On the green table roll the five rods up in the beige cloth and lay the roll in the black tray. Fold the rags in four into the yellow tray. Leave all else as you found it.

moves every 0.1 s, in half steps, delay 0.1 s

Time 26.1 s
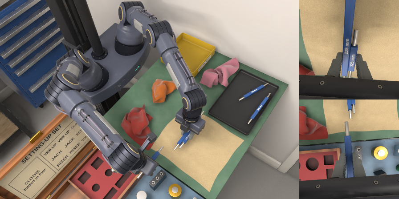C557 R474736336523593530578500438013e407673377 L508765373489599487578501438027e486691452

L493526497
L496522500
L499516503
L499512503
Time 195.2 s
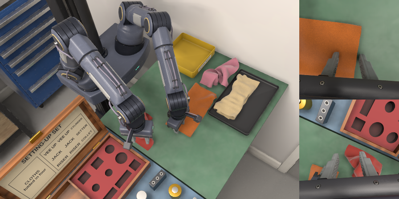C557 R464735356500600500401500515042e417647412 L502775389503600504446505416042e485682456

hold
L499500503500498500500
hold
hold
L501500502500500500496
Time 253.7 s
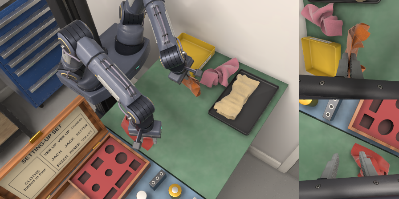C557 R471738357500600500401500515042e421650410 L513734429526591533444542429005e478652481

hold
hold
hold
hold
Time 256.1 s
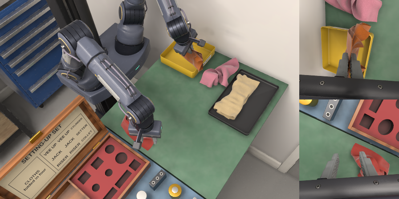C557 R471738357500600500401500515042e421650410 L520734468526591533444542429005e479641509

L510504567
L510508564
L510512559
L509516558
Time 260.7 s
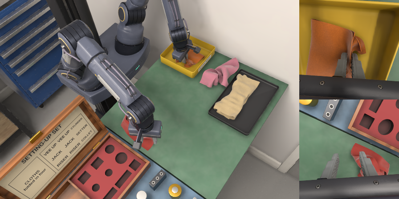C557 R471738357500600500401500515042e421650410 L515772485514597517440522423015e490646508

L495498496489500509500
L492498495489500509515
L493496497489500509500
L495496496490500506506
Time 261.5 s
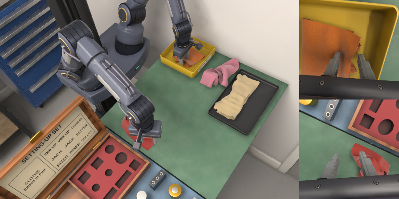C557 R471738357500600500401500515042e421650410 L513769483503600504438505422036e491645520

L499462503497500502500
L499460503497500502500
L499462503497500502500
L501462502497500502500
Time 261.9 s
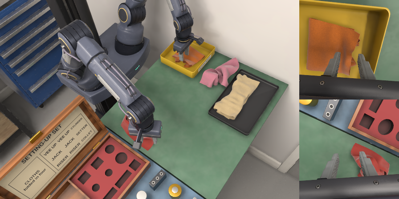C557 R471738357500600500401500515042e421650410 L513762484502600502438502421036e488643525

L499470503
L499478503499500503500
L498488501
hold
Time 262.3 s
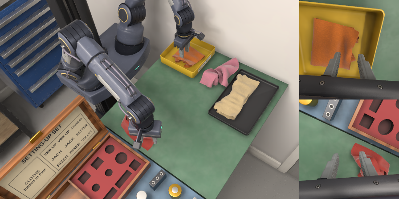C557 R471738357500600500401500515042e421650410 L514757484500600500438500422036e484642530

hold
hold
L498500501500496500500
L498500501500490500500
L496502500500482500500
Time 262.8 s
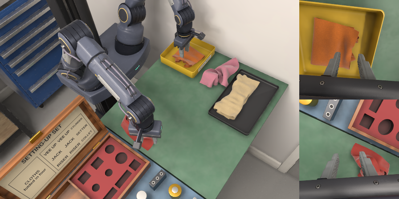C557 R471738357500600500401500515042e421650410 L514757484500600500439500420036e485642530

L495502499499474498495
L492502498499470498500
L492502498500468500500
L492504498500468500500
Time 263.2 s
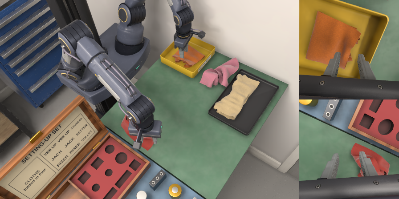C557 R471738357500600500401500515042e421650410 L513758483500600500457500410031e484642529

L493504497500466500495
L493502500500468500500
L492502498500468500500
L493502500500468500500
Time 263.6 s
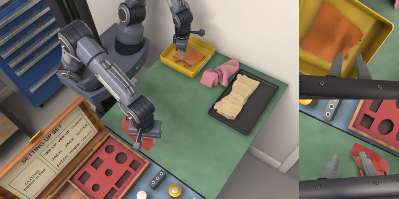C557 R471738357500600500401500515042e421650410 L512758483500600500477500403026e484641528

L493502497500466500495
L493502497500466500500
L492504498500468500500
L493504500500468500500
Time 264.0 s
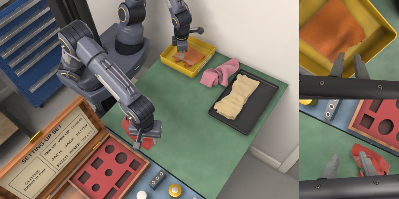C557 R471738357500600500401500515042e421650410 L510759482500600501503501400021e484641526

L492502498500468500495
L493502497500468500500
L493502497499468498500
L493504500499468498500
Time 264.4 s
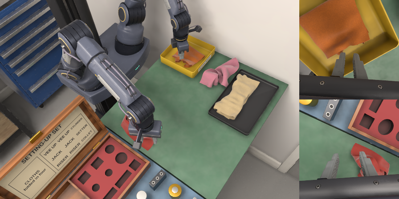C557 R471738357500600500401500515042e421650410 L509760481500600501523501403016e483641525

L493504500500466500495
L492502498500468500500
L493502497500468500500
L492502498500466500500
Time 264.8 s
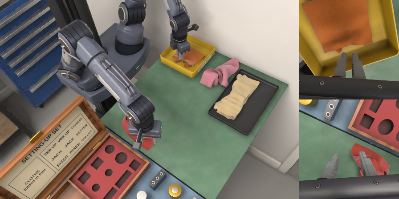C557 R471738357500600500401500515042e421650410 L508761481500600501548500412011e482641522

L493504500498466501500
L492504498500468500500
L493502500500468500500
L493502497500470500500
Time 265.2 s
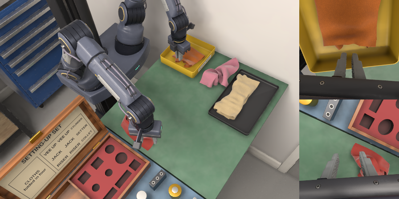C557 R471738357500600500401500515042e421650410 L507762480500600501565501424011e482641521

L495502499499472498489
L495502499500478500500
L496500500500486500500
L498500501500492500500
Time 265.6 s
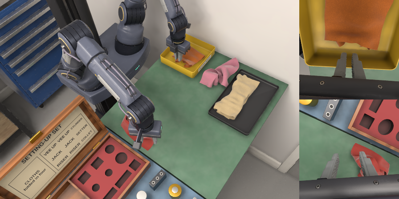C557 R471738357500600500401500515042e421650410 L506762480500600500577501437010e481640519

hold
hold
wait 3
L498504501
L499510503
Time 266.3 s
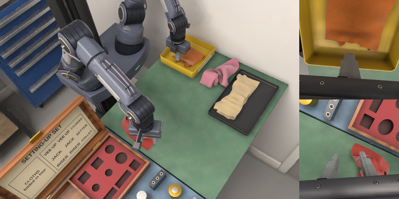C557 R471738357500600500401500515042e421650410 L506762480500600500579500438000e481640519

L500520504
L500526504
L500532504
L500534504
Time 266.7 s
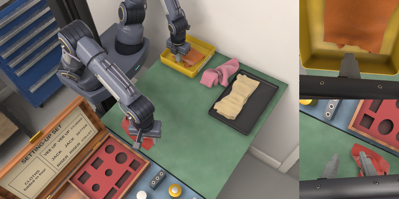C557 R471738357500600500401500515042e421650410 L506766480500600500579500438000e483641516

L501532506
L501526506500500500511
L503518505
L503510505499500498519
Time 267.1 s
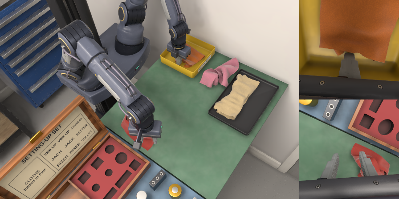C557 R471738357500600500401500515042e421650410 L507773481500600501579501438000e487644510

L502504503
L500500504
hold
L499500503500500500508
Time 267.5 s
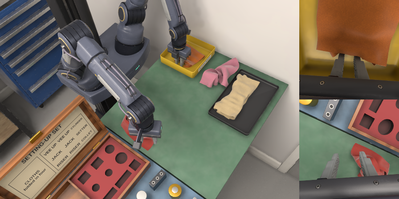C557 R471738357500600500401500515042e421650410 L507774482500600500579500438019e488645509

hold
L498500501500500500507
hold
L500498500500500500508
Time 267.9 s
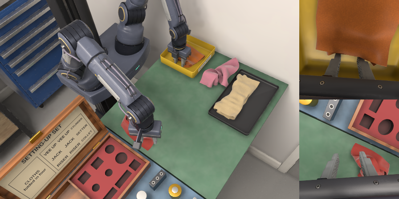C557 R471738357500600500401500515042e421650410 L507774482500600500579500438034e488645509

hold
L498498501500500500508
hold
L498498501500500500507
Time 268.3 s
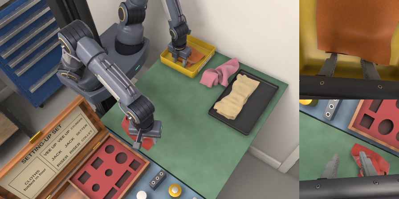C557 R471738357500600500401500515042e421650410 L507774482500600500579500438050e488645509

hold
L499500503500500500508
L499500503
L499500503500500500508
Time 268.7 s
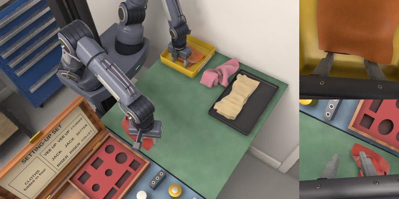C557 R471738357500600500401500515042e421650410 L507774482500600500579500438065e488645509

hold
hold
hold
L498498501500500500509
hold
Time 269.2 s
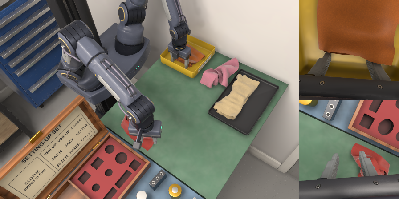C557 R471738357500600500401500515042e421650410 L508774482500600500579500438073e488645509

hold
hold
L497496499
L497492499500500500490
L496484498500500500490
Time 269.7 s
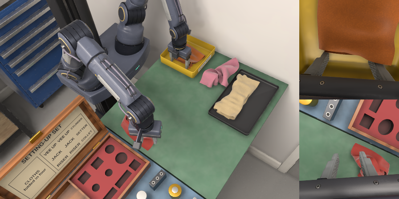C557 R471738357500600500401500515042e421650410 L507774482500600501579501438082e488644510

L495476496
L497466495
L499458494500500500494
L502452492500500500495
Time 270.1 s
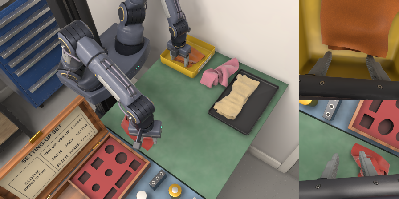C557 R471738357500600500401500515042e421650410 L507767481500600501579500438072e484642515

L506450487500500500488
L519456474
L533464461500500500486
L548472448
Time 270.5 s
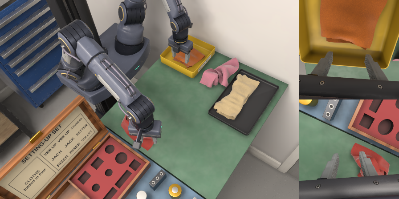C557 R471738357500600500401500515042e421650410 L510759477500600500579500438067e481640519

L555478441500500500478
L558486437
L554496439
L550508444
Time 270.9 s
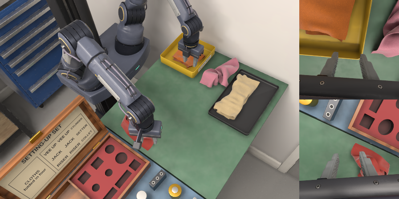C557 R471738357500600500401500515042e421650410 L521756465500600501579501438044e485643511

L546518449
L540524455
L536524459497500499494e534532463
L526518470e527526475
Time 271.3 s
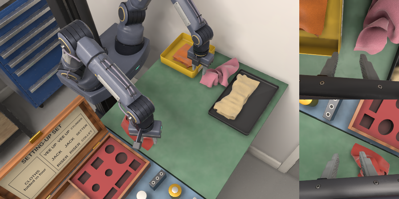C557 R471738357500600500401500515042e421649410 L530759454499600501579501438044e491649501

L519512481499500498500e517518482
hold
hold
L498498501
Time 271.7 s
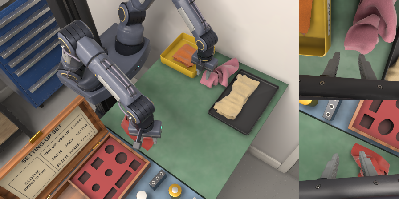C557 R471738357500600500401500515042e421649410 L534762450500600500579500438038e495653497

hold
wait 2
L501504502
L501512502
L501524502
